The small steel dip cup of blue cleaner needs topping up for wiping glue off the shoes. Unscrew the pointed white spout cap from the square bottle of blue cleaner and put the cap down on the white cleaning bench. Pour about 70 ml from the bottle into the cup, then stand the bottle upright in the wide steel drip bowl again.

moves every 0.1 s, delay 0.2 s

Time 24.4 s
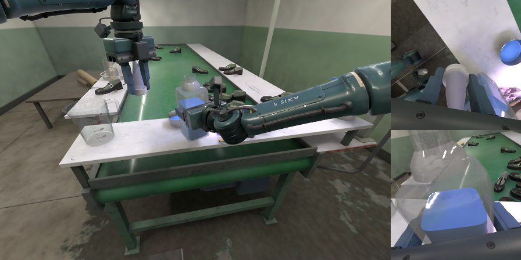C534 R495557377457521588588489546082e578510299 L458543365500600499564501577038e421497301

R510496536510500482500e489509507 L501544508500529500500
R509502536510500482500e489517510 L502544507501529500500
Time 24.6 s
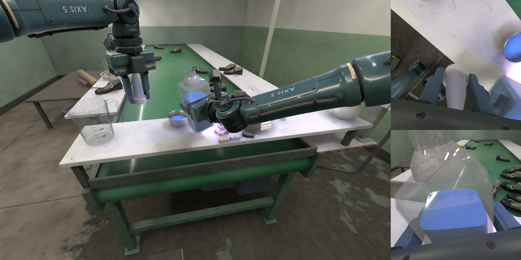C534 R498555385460521589586476545082e575509300 L457552368500600499579500562038e420502304

R508506536509500483500e490524512 L503543506501529500500
R507507536509500482500e488527513 L504541505500526500500
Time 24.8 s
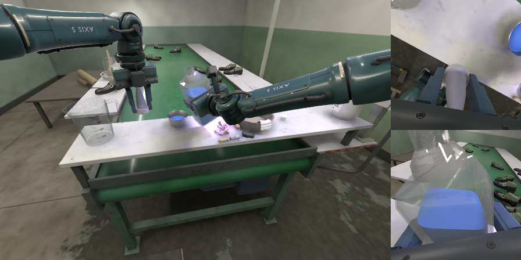C534 R500554393462520590582462543082e573510301 L457561370500600499590500544038e418506306

R507507536509501482500e484526512 L504539504500523500500
R505507534509500483500e483526510 L504535504500517500500
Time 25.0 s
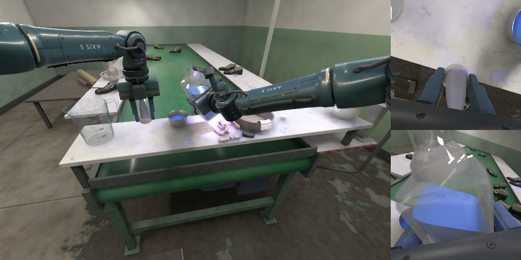C534 R501556401464518592577450540082e571515303 L457570371500600500597500524038e418510308

R504506530508500485500e482524508 L503529503500511500500
R504504523506500488500 L502522503501506500500
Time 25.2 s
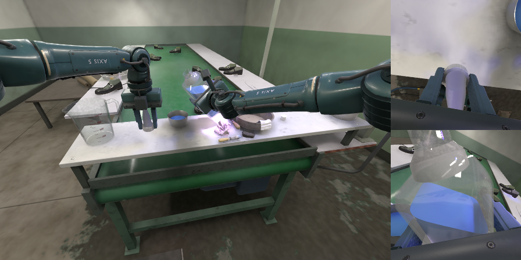C534 R503557409467517593570438536082e568521306 L458579372500600499600500507038e418515310

R502502515505500492500 L502515501
R500500507503500495500 L501508500
